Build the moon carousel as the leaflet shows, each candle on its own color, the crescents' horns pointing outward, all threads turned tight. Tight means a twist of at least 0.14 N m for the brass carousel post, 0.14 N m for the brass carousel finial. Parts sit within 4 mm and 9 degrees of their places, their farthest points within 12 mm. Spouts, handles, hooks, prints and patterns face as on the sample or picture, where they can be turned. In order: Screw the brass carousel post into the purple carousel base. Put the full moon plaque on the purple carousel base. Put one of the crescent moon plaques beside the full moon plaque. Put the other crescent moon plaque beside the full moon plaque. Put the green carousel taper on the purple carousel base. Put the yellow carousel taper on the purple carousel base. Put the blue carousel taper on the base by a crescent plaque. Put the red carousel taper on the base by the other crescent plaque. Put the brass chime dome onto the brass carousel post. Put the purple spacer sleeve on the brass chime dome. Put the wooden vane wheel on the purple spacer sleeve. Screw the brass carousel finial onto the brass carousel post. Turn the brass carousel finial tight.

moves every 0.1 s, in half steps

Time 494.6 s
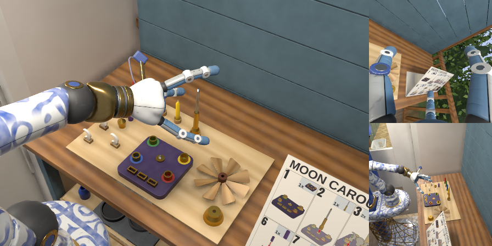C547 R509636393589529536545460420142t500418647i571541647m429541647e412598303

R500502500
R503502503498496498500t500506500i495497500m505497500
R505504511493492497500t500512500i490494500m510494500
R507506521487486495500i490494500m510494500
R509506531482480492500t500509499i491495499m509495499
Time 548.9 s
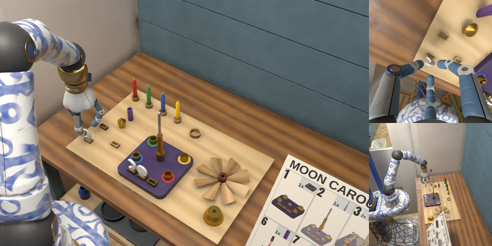C547 R430713447500600500582500443034t500475647i522512646m478512647e426601383

hold
R500518500
R498532498
R500534498500502500500
R500530498
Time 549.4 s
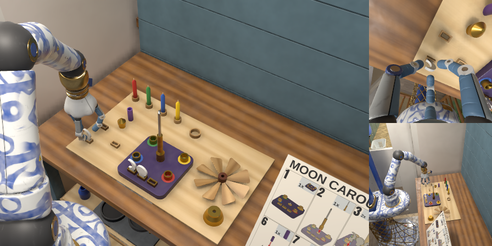C547 R430718447500600500582500442034t500475647i522512646m478512647e425602385

R500518500500500500500
hold
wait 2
Ri493496501m507496501
hold
Ri493496501m507496501
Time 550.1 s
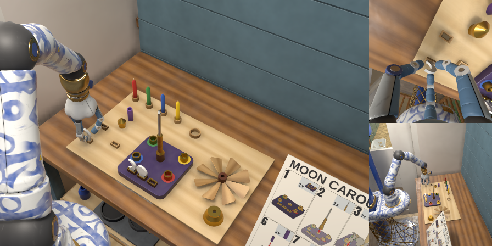C547 R430720447500600500582500443026t500475647i517509647m483510648e425603386

Ri491495499m509495498
Ri490495498m510494497
Ri490494497m511494497
hold
Ri490495495m511495496
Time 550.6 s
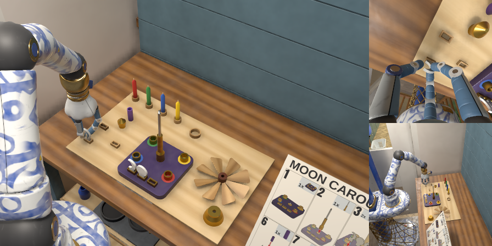C547 R430719447500600500582500442014t500475647i509504647m491504647e425603386

Ri486495493m513495493
Ri485496492m515495491
Ri483498491m517497491
Ri481500491m518499491
R500500500i480502490m519501490
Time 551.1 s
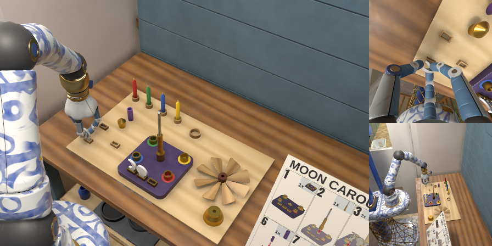C547 R430719447500600500582500443012t500475647i508502646m492502646e425603386

R500486500
R502468498500496500500
R510454490502480500500
R523446483505462497500
R536442469509444494500
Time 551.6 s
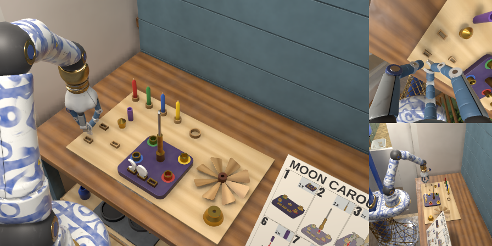C547 R433708444501600503592500461013t500475647i508505646m492504646e427598379

R546444459512428491500
R550454456514422489500
R550462458513422487500
R550468458511420483500
R548472459508420482500
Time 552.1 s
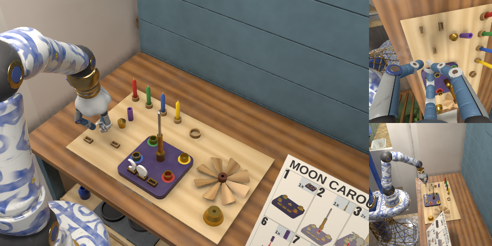C547 R447696433506598519594488532013t500475647i508505646m492504646e431590356

R546476459506420480500
R547478461503420479500
R547480461497420478500
R549484460493420479500
R551488460490420482500
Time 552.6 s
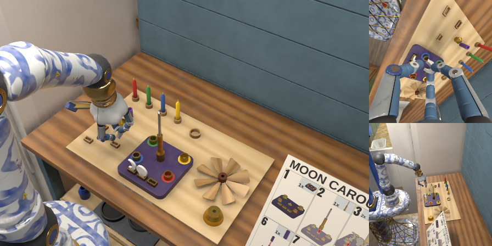C547 R460690422507597524542475587013t500475647i508505646m492504646e430589342

R551492460486420483500
R551496460482418485500
R552504460481420488500
R554516459479420490500
R552528460478420495500
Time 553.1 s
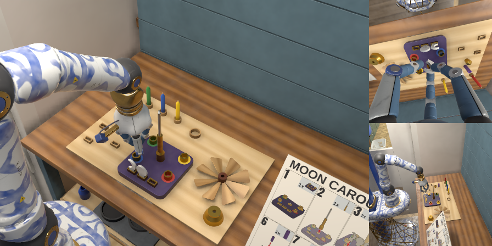C547 R475691410503599513467489594013t500475647i508505646m492505646e432589343

R546546465479422497500
R537562473481428498500
R525564482486440501500
R512560489492454502500
R505546495496468499500
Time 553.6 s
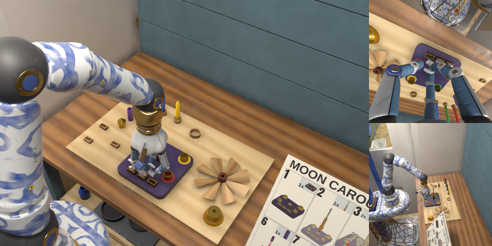C547 R482705405499600501424499565013t500475647i508505646m492505646e439591358

R502532498498480498500
R500518498
hold
hold
hold
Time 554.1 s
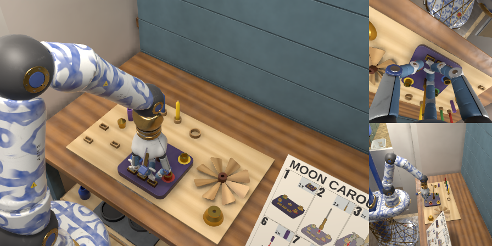C547 R482709404500600500418500558013t500475647i508505646m492504646e440592361

R500502500500498500500
hold
hold
R498508502497500495500
R497514505492498492500
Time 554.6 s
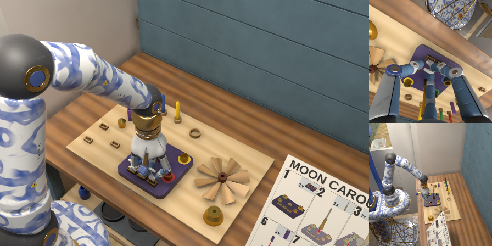C547 R482710404503600498418503557013t500475647i508505646m492504646e440592361

R497518505492498492500
R499520504494498493500
R500522502e496506519
R500522500
R500520500
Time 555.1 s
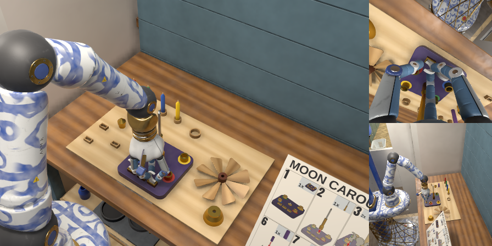C547 R482715405506600495417508555013t500475647i508505646m492504646e440594366

R502520498
R502516498
Ri485500493m515499493
hold
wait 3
R500506500i492499497m508499497
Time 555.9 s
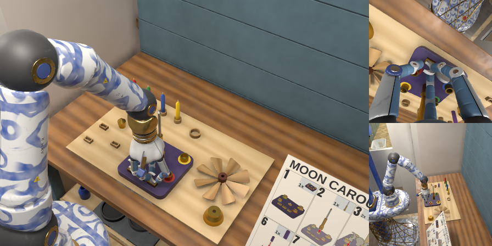C547 R482716405506600495417508555013t500475647i508504645m492504645e440594367

R500502500i499500500m501500500
R502500500t500499500i501501500m499501500
R502498500t500498500i501501500m499501500
R500484500t500497500i501502499m499502499
R499466504t500496500i501502499m498502499
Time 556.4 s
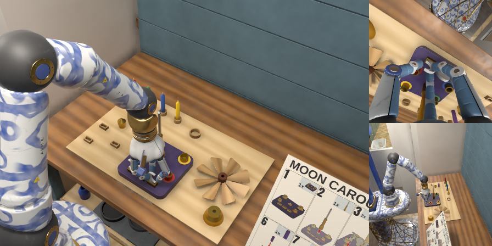C547 R482715405506600494417508555016t500474647i511505646m490504646e440594366

R492454520504502499500t500495500i509506500m490507500
R482452541506506499500t500498500i511507501m488507501
R471458564508508500500t500501500m490506501
R463470582512512499500t500504500i505503501
R461480591514514499500t500505500
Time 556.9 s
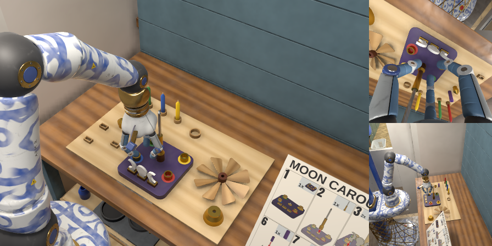C547 R477702416507600500420506560035t500471647i520512646m479511646e436592362

R463488592516514498500
R478494595516514500500
R496496599518516500500
R507500603521516502500
R510502602521516502500
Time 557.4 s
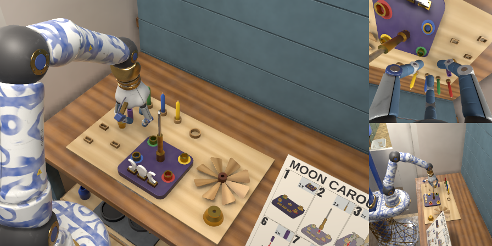C547 R471699446508599515431495572034t500475647i521512647m478512646e436596373

R512502600518516500500
R512504602518514500500e502530555
R510506602519514502500e502534557
R512508598517512502500e506538554
R509512586515510501500
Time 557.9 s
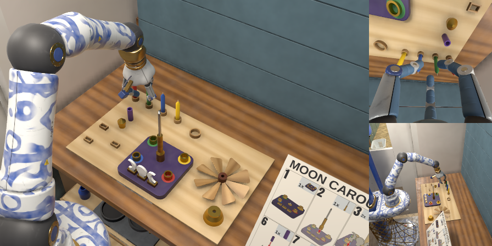C547 R473699474510595528441483579034t500475647i521512647m478512646e437606389

R506512574510506500500
R504512552508504500500
R505514532
R503510516
hold
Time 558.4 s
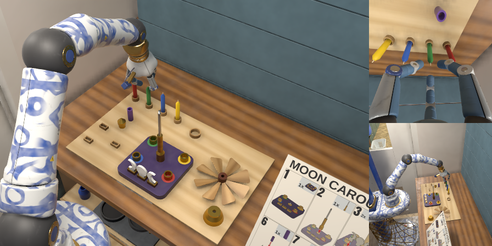C547 R474702487510594533444478580034t500475647i521512647m478512646e438613397

hold
hold
hold
R500516500t500501500i499499500m502500500
R500530500t500504499i496498499m504498499
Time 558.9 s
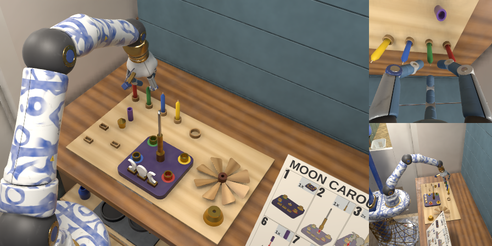C547 R474703487510594533444478580033t500475647i521512647m478512646e438613398

R500540500t500501500i499500500m501500500
R500544500
R500538500
R500528500i501500500
R500514500
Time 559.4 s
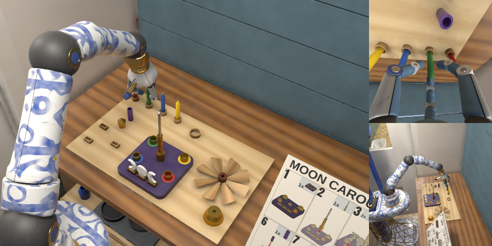C547 R474713487511594533444478580031t500477647i520512646m480512646e439616401

R500506498
hold
hold
Rt500503500i498499500m501499500
Rt500505500i496498500m503498500
Rt500505500
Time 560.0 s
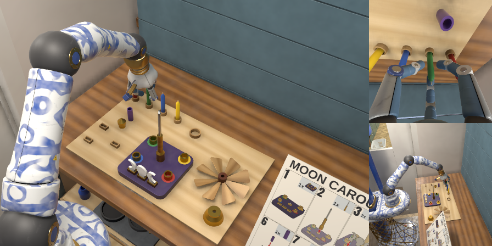C547 R474713487511594533444478580028t500479647i519511646m480511646e439616401

Rt500505500i496498500m503498500
Rt500505500i496498500m503498500
Rt500505500i496498500m503498500
Rt500505500i496498500m504498500
Rt500505500i496497500
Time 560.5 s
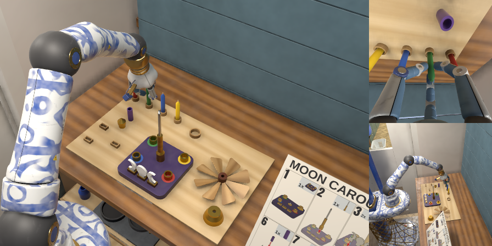C547 R474713487511594533444478580015t500486647i513508647m485509646e439616401

Rt500505500i496497500m504498500
Rt500501500i500499500m501499500
Rt500504497i494496496m505497497
Rt500509495i489493493m511494494
Rt500513493i484491490m515492491
